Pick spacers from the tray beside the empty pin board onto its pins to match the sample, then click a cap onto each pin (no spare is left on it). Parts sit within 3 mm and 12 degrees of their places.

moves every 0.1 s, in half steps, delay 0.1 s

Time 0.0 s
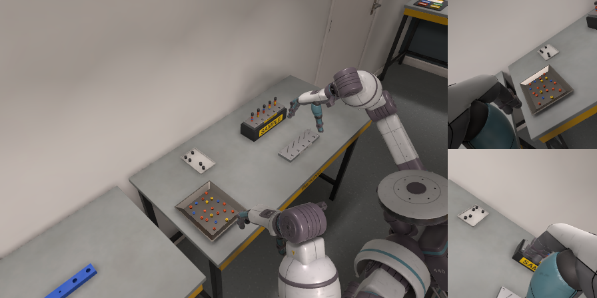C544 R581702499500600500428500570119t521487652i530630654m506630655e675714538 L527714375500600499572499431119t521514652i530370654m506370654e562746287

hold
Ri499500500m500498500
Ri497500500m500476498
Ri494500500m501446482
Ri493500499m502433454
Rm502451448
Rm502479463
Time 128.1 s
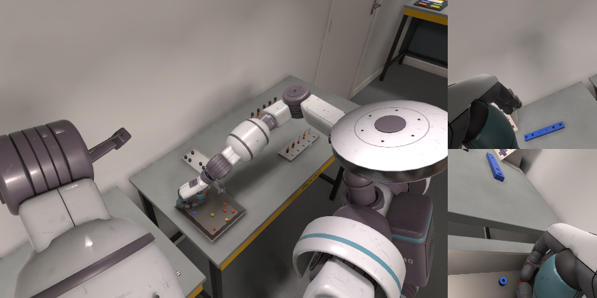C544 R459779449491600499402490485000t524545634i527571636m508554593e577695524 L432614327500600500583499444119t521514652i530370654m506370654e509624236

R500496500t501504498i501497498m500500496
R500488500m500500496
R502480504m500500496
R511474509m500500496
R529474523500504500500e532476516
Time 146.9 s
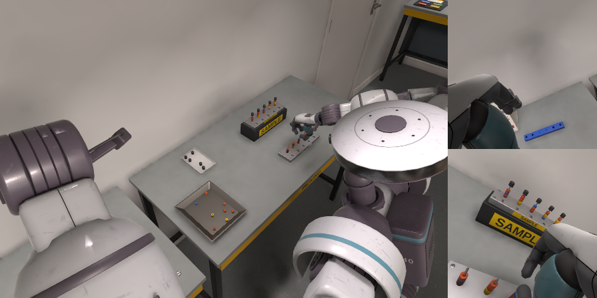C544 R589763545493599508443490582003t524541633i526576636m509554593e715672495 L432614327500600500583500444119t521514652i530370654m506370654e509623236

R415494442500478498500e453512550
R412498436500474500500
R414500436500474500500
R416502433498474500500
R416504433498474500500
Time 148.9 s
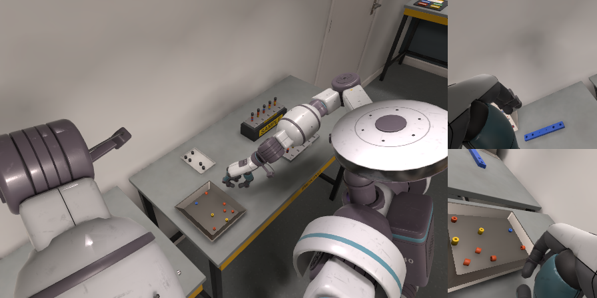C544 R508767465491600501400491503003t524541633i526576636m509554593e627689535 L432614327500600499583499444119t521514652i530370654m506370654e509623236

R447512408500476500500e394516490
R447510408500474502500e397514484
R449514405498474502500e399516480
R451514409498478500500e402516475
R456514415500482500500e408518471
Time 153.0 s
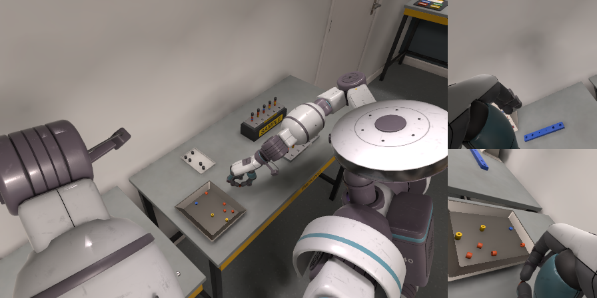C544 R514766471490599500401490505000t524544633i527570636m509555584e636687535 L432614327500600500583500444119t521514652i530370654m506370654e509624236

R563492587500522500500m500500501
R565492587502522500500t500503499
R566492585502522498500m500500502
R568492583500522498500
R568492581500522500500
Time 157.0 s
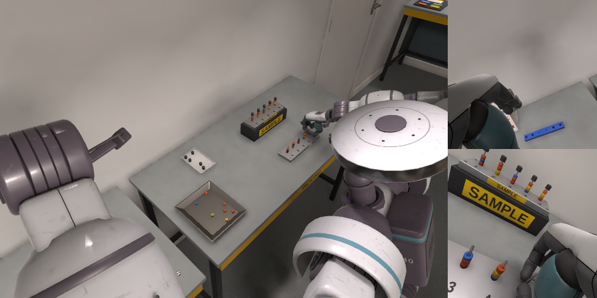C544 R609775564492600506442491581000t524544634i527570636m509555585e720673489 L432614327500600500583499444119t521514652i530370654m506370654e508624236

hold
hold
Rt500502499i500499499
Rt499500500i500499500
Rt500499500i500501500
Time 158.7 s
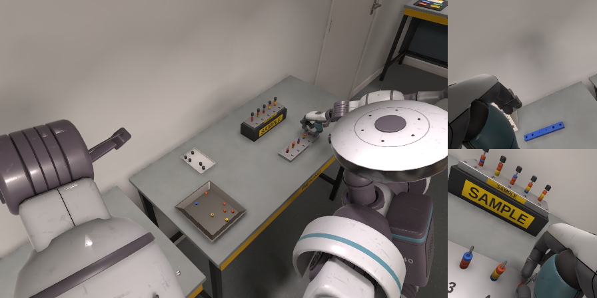C544 R609774564492600506442491581004t524541634i526576636m509554592e720673489 L432614327500600500583499444119t521514652i530370654m506370654e509624236

R500448498
R489450493
R470462483e498502502
R448474468500498500500e489514513
R424484453500496500500e479516529
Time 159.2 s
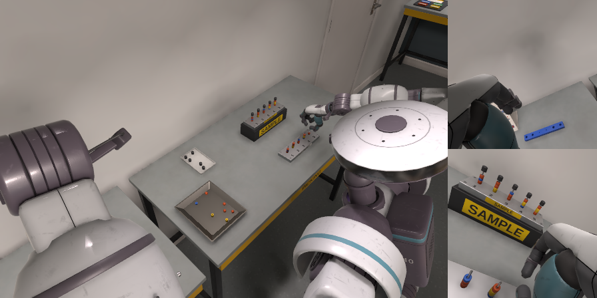C544 R605762562492600506442490581004t524541634i526576636m509554592e721671487 L432614326500600500583500444119t521514652i530370654m506370654e509623236

R409492442500496500500e467520542
R406496441500496500500
R406500439500494498500
R406500437500494498500
R408502436500494500500
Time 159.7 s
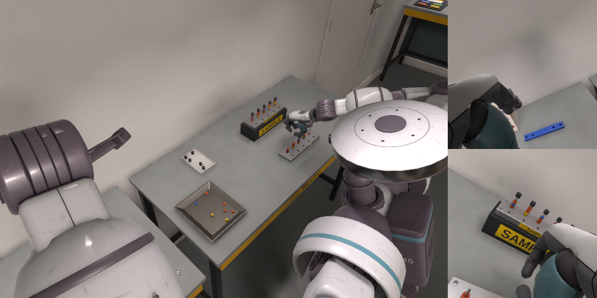C544 R581761546493600506438491578004t524541634i526576636m509554592e712675498 L432614327500600499583499444119t521514652i530370654m506370654e508623236

R410504436500494500500
R409506432500494500500
R411506432
R413506430500496500500
R415506427500494500500
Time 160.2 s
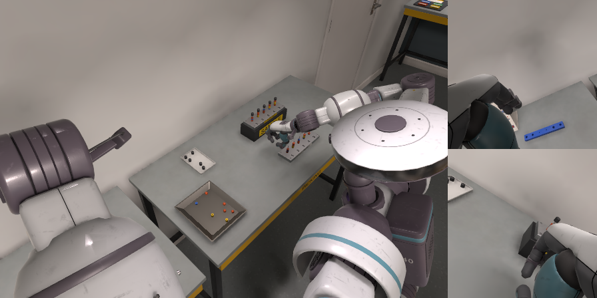C544 R556762528492600506435491575004t524541634i526576636m509554592e692678515 L432614327500600499583499444119t521514652i530370654m506370654e509623236

R417508425500494500500e396512555
R419508425502494500500
R418506423502494500500
R422510419500494500500
R424510418500494500500e375518531
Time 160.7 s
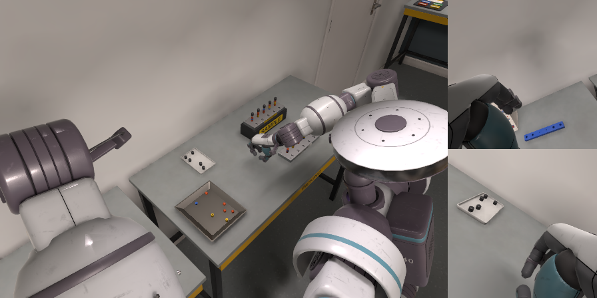C544 R534764507492600506431490572004t524541634i526576636m509554592e664682529 L432614327500600499583499444119t521514652i530370654m506370654e509623236

R426510416500494500500e370514525
R428508416e367516518
R429510414500496498500e368522509
R431510411500494498500e369524501
R433512411500494500500e372524493
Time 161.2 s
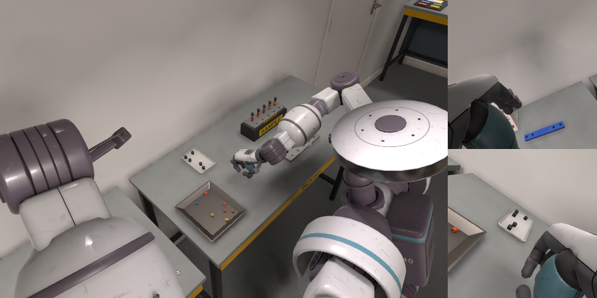C544 R514766484493600506428491568004t524541634i526576636m509554592e629687535 L432613327500600499583499444119t521514652i530370654m506370654e509623236

R435512411500494500500e371526483
R435510409502494500500e372524477
R437512407502494500500e373528469
R437512407e379526464
R441514410500496500500e388528457
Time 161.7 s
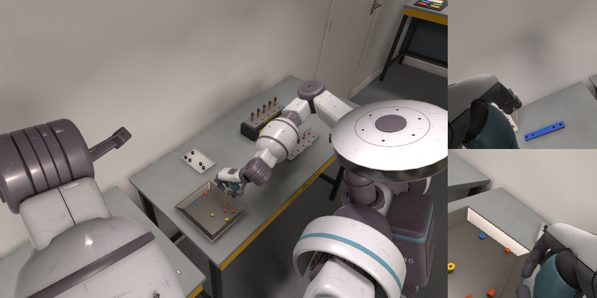C544 R497769459493600506424491564004t524541634i526576636m509554592e594693530 L432614327500600499583499444119t521514652i530370654m506370654e509623236

R444514414500496500500e398526454
R453514427500496500500e416522457
R467510445e442518467
R482506470e468512482
R493504489e489506493
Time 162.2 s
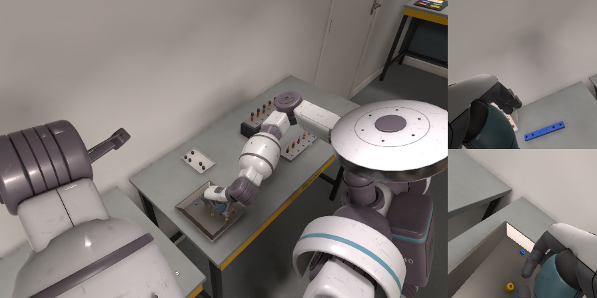C544 R484773440493600506422491563004t524541634i526576636m509554592e569700519 L431614327500600499583499444119t521514652i530370654m506370654e509623236

Re500502500
hold
hold
hold
R498510496
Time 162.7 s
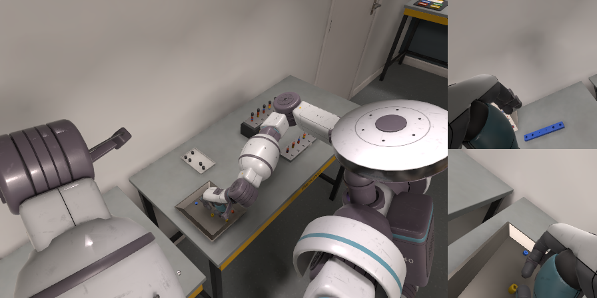C544 R484773440493600506422491562004t524541634i526576636m509554592e567701518 L432614327500600500583499444119t521514652i530370654m506370654e509623236

R495522493
R495526495
R498520498
R500512500
hold
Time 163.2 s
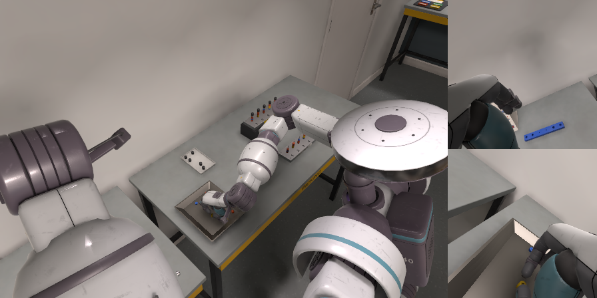C544 R483778439493600506422491562004t524541634i526576636m509554592e566704516 L431614327500600500583499444119t521514652i530370654m506370654e509623236

hold
Rt500502500i500498500
Rt500505500i501494500
hold
Rt500504500i501494500
Rt500499499i500499499
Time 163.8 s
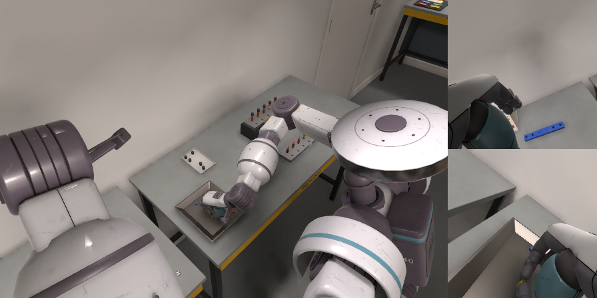C544 R483778439493600506422491562000t524545634i527571636m509554592e566704516 L431614327500600500583499444119t521514652i530370654m506370654e509623236

Rt500501498i500497498m500500499
R500500500t500503498m500499496
R500494500i501497499e498490502
R500484502m500500496e496484502
R503476510t501504498m500500496
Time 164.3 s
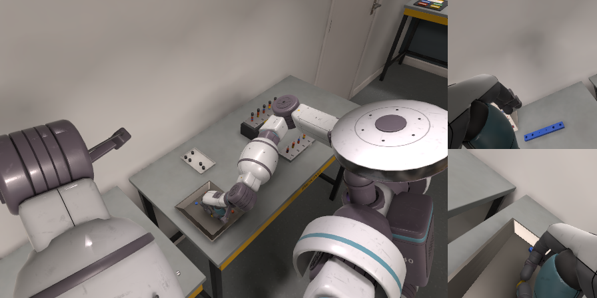C544 R483777439493600506422490562000t524544633i527570636m509554589e566703516 L431614327500600500583499444119t521514652i530370654m506370654e509623236

R512474521t501503499m500500496
R527474545500502500500t501502499i500498499m500500497
R544478567m500501499e576472543
R554480584500504500500e594466549
R559482588500504500500e606468546
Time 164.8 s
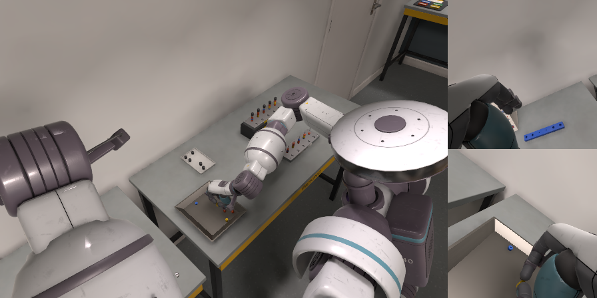C544 R490771450493600506423490563000t524544633i527570636m509554584e576698523 L431614327500600500583500444119t521514652i530370654m506370654e508624236

R561484590500504500500e614472541
R561486590500506500500t500503499e617472535
R563488589500506498500i500497499e620474528
R563486587500506498500t500504498m500500499e619474520
R565490587500506500500i501496498m500500498e622476514
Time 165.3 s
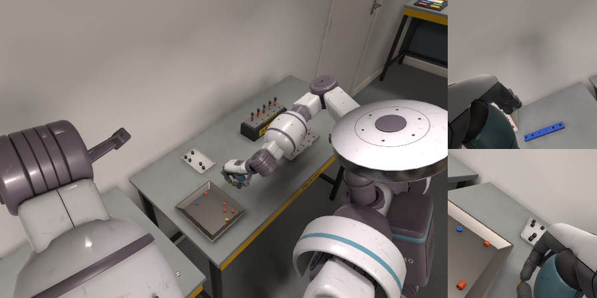C544 R507767474493600506426491567000t524544633i527570636m509555585e607690533 L431614327500600500583500444119t521514652i530370654m506370654e509624236

R566488585500504500500m500500497e625476505
R568488585500504500500t501504498e631478499
R568490583500506500500e628478493
R570492580500506500500e623482484
R572490580500504500500e626484475
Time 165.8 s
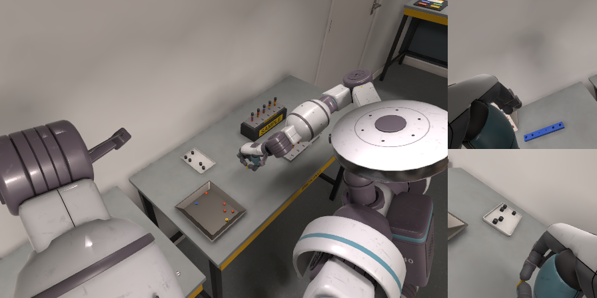C544 R525764497493600507429490570000t524544633i528570636m509555582e641684534 L432614327500600500583500444119t521514652i530370654m506370654e508624236

R576490580500504500500e623484467
R578492577500506500500e616486462
R577492575500506500500
R579492573500506500500
R581492571500506500500
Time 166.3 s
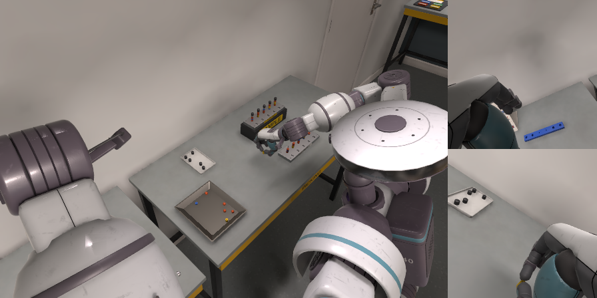C544 R546761519493600507433490573000t524544633i528570636m509555582e674680525 L432614327500600500583500444119t521514652i530370654m506370654e508624236

R583494571500506500500
R585494569
R586494566500504500500e588496439
R588494566500506500500e577494437
R586496564500506502500e573492437
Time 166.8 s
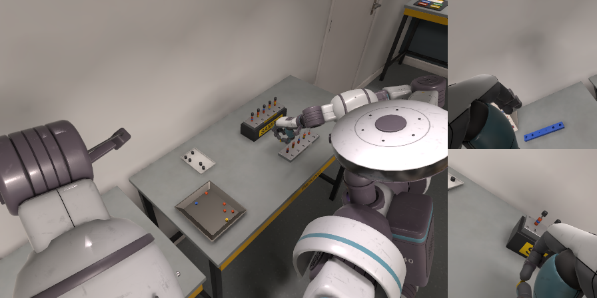C544 R569760537494600507436491576000t524544633i528570636m509555582e700677509 L432614327500600500583500444119t521514652i530370654m506370654e508624236

R590500562500506500500e561490440
R588494562500506500500e559490441
R590496560500506500500e552488444
R591500558e544488446
R587504556502504500500
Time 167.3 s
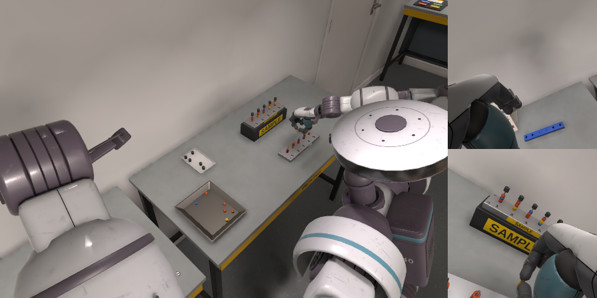C544 R593759554494600507440490580000t524544633i528570636m509555582e716675493 L432614327500600500583499444119t521514652i530370654m506370654e508624236

R579504553
R561510539500502500500
R539512524500502500500
R518508512
hold
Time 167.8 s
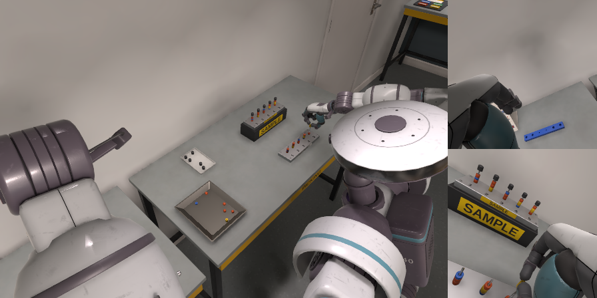C544 R609761564493599508442490581000t524544633i528570636m509555582e723671485 L432614327500600500583500444119t521514652i530370654m506370654e508624236

hold
hold
hold
R500506498
R500512498e498510502
R500514500
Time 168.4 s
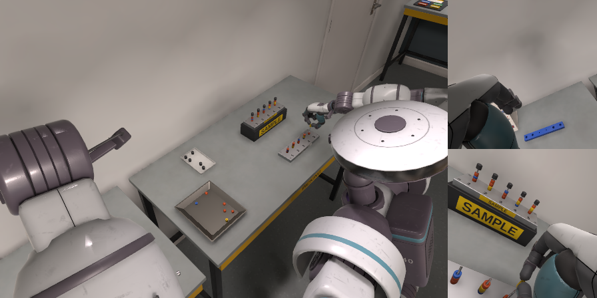C544 R609762565494599508442490581000t524544633i528570636m509555582e723671485 L432614327500600500583499444119t521514652i530370654m506370654e508624236

R500516500
R500526498
R500534500
R500536500
R500532500
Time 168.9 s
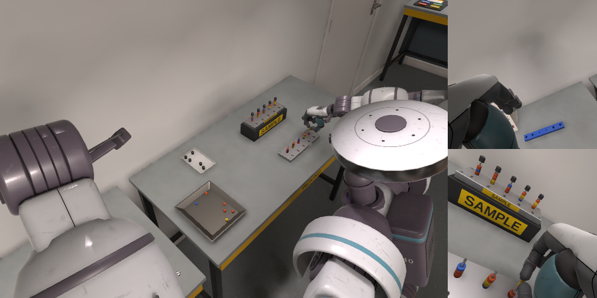C544 R609767565494599508442490581000t524544633i528570636m509555582e722673486 L432614327500600500583499444119t521514652i530370654m506370654e508624236

R500518500
hold
hold
hold
hold
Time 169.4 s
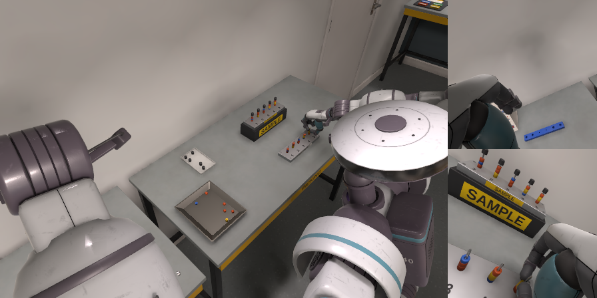C544 R610772565494599508442490581000t524545633i528570636m509555582e721673488 L432614327500600500583499444119t521514652i530370654m506370654e509624236

Rt501503499i500497498
Rt500501500i500499500
Rt500499500i500501500
hold
Rt500498500i500502500
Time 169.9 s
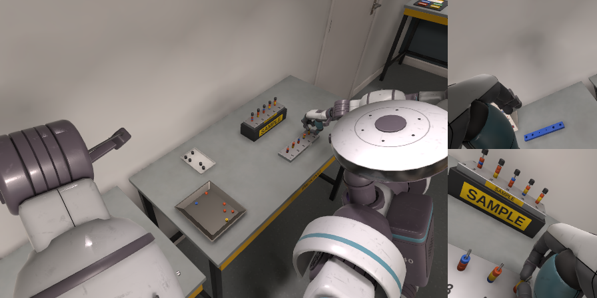C544 R609772565494599508442490581000t524544633i527570636m509555582e721673488 L432614327500600500583499444119t521514652i530370654m506370654e508624236

Rt500498500i500503500m500500501
Rt500497500i499504500m500499506
Rt500498500m500500507
Rt500499500m500500508
Rm500500506
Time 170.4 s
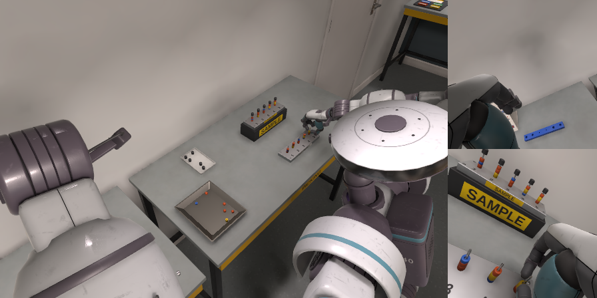C544 R609772565494599508442490581002t524542633i527574636m509554585e721674488 L432614327500600500583499444119t521514652i530370654m506370654e509623236

hold
hold
R500498500
R500484500
R500470498e509496489
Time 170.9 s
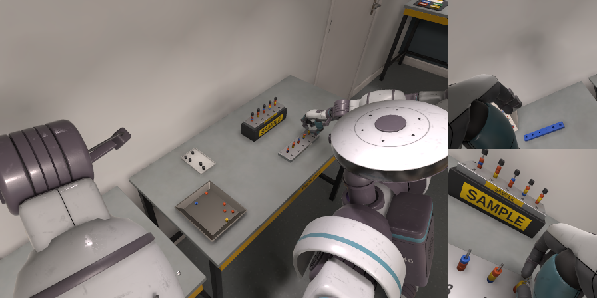C544 R609771565494599508442490581003t524541633i526575636m509554592e721673487 L432614327500600500583499444119t521514652i530370654m506370654e509623236

R497460494e509498487
R491458491
R473468473498496500500
R452478453496490502500
R436488437495482505500e491498513
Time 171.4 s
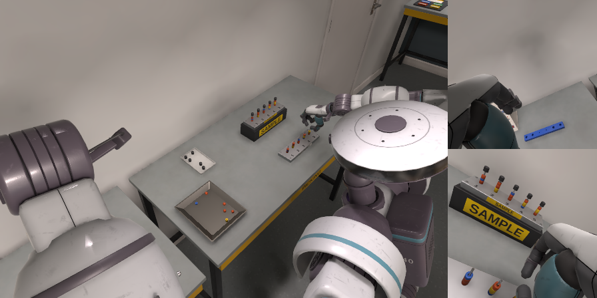C544 R605762560493599507440490580003t524541633i526575636m509554592e722672485 L432613327500600500583500444119t521514652i530370654m506370654e508624236

R427494430493478505500e484500522
R425498426491476505500e481504526
R425502426489476505500
R425504426489476505500
R425506426491474505500
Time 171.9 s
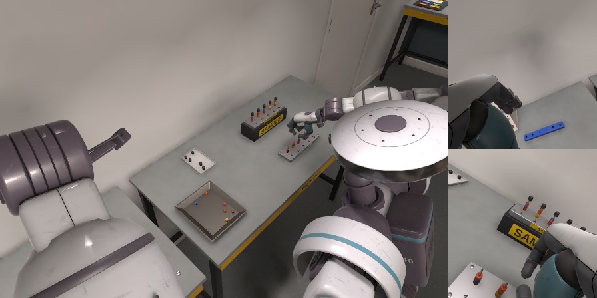C544 R586761540488599498426492566003t524541633i526575636m509554592e718672491 L432614327500600500583499444119t521514652i530370654m506370654e508624236

R425506426491474505500e461506543
R425506426489476505500e455512546
R425508428489476505500e449512548
R425508428488474503500e444514551
R425512426488474501500
